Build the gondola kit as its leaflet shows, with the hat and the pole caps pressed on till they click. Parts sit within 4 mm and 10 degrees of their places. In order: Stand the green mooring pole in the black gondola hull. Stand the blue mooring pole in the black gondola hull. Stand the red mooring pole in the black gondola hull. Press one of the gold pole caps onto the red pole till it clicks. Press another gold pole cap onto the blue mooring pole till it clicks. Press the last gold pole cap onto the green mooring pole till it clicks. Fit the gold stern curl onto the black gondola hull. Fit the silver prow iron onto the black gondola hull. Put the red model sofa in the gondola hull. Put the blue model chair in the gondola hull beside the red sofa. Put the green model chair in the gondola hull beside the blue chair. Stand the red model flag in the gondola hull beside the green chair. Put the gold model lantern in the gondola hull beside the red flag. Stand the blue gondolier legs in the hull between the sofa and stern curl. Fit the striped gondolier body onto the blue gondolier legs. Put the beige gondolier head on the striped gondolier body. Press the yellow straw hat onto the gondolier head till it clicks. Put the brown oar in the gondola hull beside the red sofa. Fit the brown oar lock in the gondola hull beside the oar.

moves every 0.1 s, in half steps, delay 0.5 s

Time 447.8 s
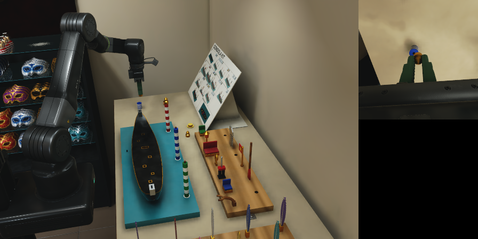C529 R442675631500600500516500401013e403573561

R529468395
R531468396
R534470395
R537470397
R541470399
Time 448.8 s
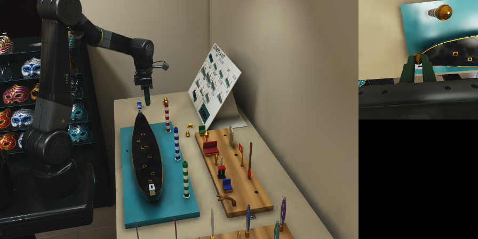C529 R457659574500600500516500401013e402548522

R551470405
R551472405
R554474404
R550486411
R543506425
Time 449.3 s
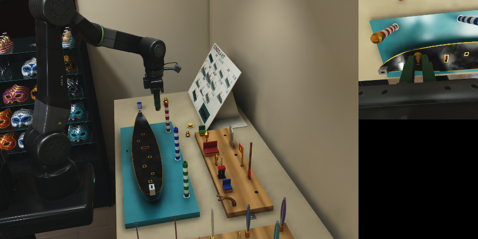C529 R470651548500600500516500401013e402544508

R527522449
R512530477
R503526495
hold
R497502501
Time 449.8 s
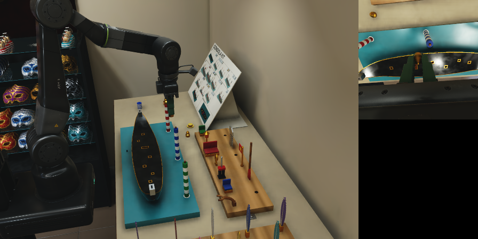C529 R483646523500600500516500401013e404544500

hold
hold
hold
hold
hold
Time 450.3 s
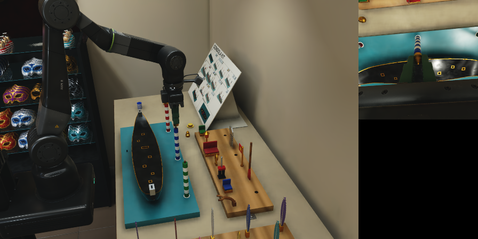C529 R486651518500600500516500401013e409545500

hold
R497502501
R497506501
R497510501
R498510499
R498508499
R498508499
R498508499
R498508499
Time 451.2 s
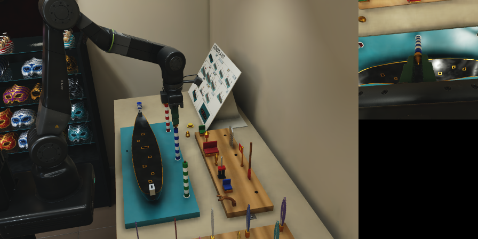C529 R486652518500600500516500401013e409545501

R498508499
R498512499
R498514499
hold
hold
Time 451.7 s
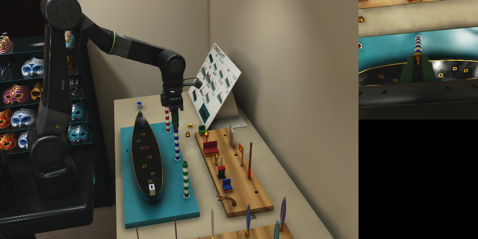C529 R486655518500600500516500401013e410545501

R498506499
R498500499500500500520
R498498499
hold
hold
hold
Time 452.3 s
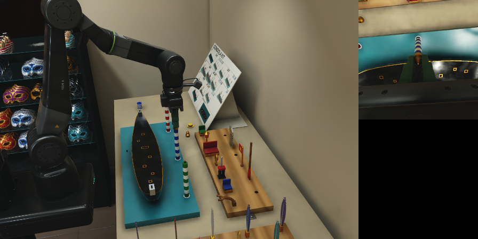C529 R486655518500600500516500401013e410545501

hold
R500496500
R500480500
R499462502
R501448512500496500500
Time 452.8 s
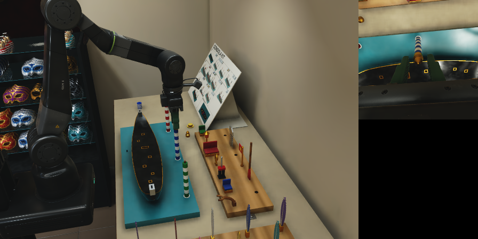C529 R485655518500600500516500401033e410545501

R504448527500492500504
R510484553500492500500
R515528574500490500500
R517556582500488500500
R517562577502490501500
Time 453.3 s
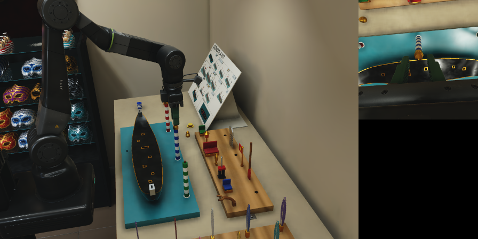C529 R486650519500600500517500401033e408545500

R515562574502490501500
R515562574500490500500
R514564576501488498500
R515564574503488499500
R513566568503490499500
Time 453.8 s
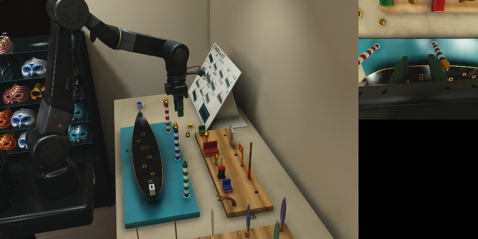C529 R490653536500600500526499403037e413547507

R512568563500490500500
R508564548500490500500
R506558531501492498500
R501546514
R499532502
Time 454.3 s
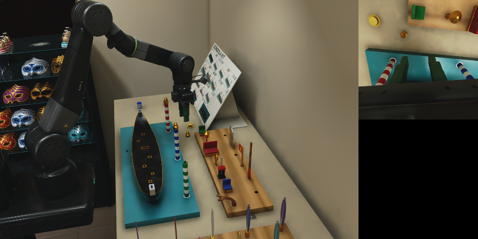C529 R494671556500600500536500407037e426557522

R499516497
hold
hold
hold
hold
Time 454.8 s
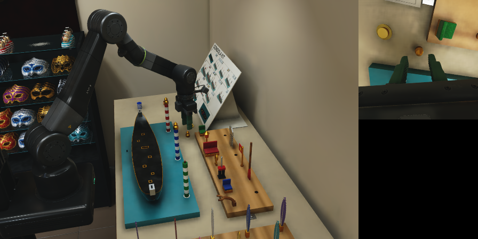C529 R496687566500600500542500409037e434567534

hold
R497498496
hold
R499496497
hold
R499498497
R499502497
R499514497
R499526497
R499528497
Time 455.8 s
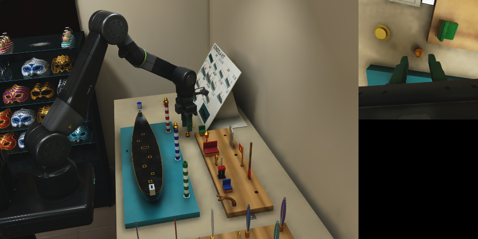C529 R496688566500600500541500409037e435568534

R499524497
R499512497
hold
hold
R498498499500500500463
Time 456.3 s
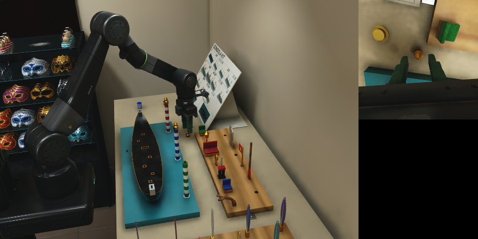C529 R497691566500600500541500409037e436569535

hold
hold
hold
hold
hold
hold
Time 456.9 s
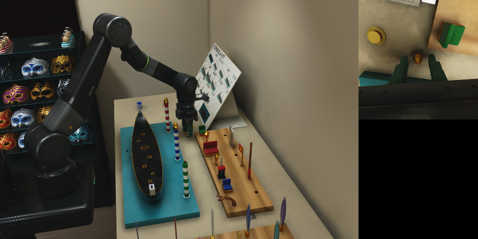C529 R497694566500600500541500409037e437571536

hold
R500488496
R499470493
R503452477
R508444447
R514446423
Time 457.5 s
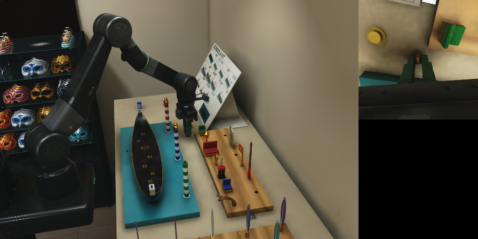C529 R497694566500600500541500409012e437571536

R514452410
R516458407
R515460404
R515460401
R512458402500500500500
